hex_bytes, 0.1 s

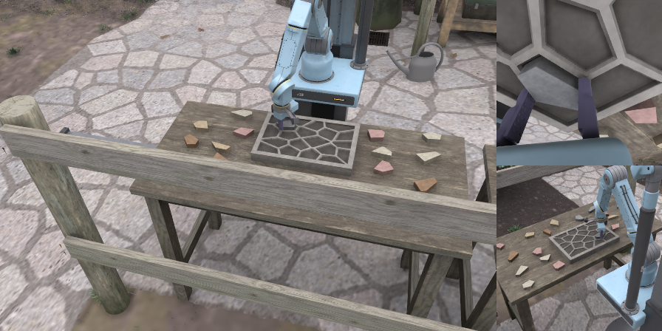R 71 1127 1403, 0 100 0, -72 0 -69, 54. Base. Camera 1184, -4 69 72, 100 6 0

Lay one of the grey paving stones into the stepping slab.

7FF80080E8008008000BA800800800
